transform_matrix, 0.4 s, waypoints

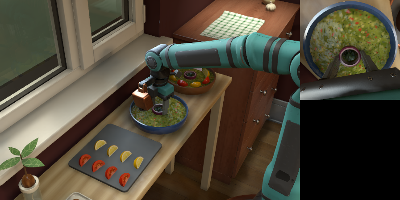R 578 0 48, 0 0 -100, -100 5 0, 56. Camera -127 819 885, 54 -59 -60, -73 -68 0
matrix: -0.050 -0.999 -0.002 0.578 -0.999 0.050 -0.002 0.000 0.002 0.002 -1.000 0.048; gripper: 0.056

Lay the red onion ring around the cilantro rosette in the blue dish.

matrix: -0.051 -0.999 0.001 0.578 -0.999 0.051 0.000 0.000 0.000 -0.001 -1.000 0.047; gripper: 0.066
